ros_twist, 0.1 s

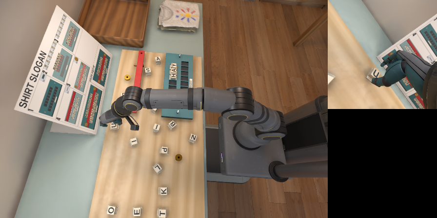R 676 33 58, -1 0 -100, 98 22 -1, 26, tips 13 12 104, 13 66 105, 5 37 62. Base. Camera 500 223 739, -4 -38 -93, -100 -7 7

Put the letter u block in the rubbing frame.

twist: {linear: {x: 0.000, y: -0.002, z: -0.007}, angular: {x: 0.00, y: 0.00, z: 0.00}}
gripper: {position: 0.026}
thumb: {thumb_x: -0.001, thumb_y: 0.016, thumb_z: 0.000}
index: {index_x: 0.000, index_y: -0.015, index_z: 0.000}
middle: {middle_x: 0.000, middle_y: 0.000, middle_z: 0.000}
cmd_vel: {linear: {x: 0.000, y: 0.000}, angular: {z: 0.00}}
